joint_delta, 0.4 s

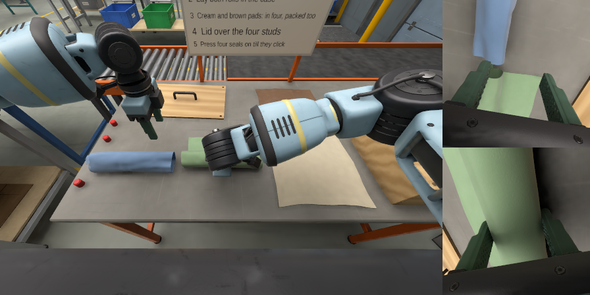R joints 121 12 -109 110 56 -79 17, 487 -3 32, 48 -1 -88, -88 0 -48, 56. L joints 122 40 -88 99 93 -93 -30, 526 192 144, 1 0 -100, 100 0 1, 61. Torso joints 383. Base. Head 0 53. Camera 197 0 477, 60 0 -80, 0 -100 0

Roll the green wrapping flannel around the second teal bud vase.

R493511543421662527370494 L496500498500498503500500 T503 B500500500
